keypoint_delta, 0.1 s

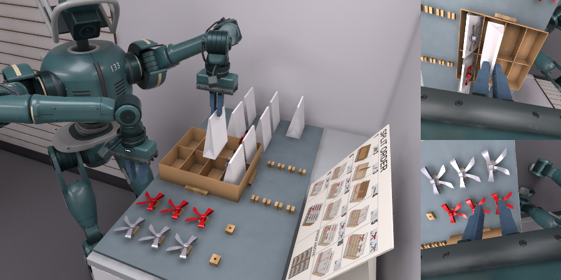R -187 589 700, 1 100 1, -92 0 39, 24. L 25 488 890, 0 100 0, -92 0 38, 7. Base. Camera 778, 1 55 83, 100 -1 0

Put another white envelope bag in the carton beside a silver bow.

R500500500 L500533500502500496494500499 B500500500
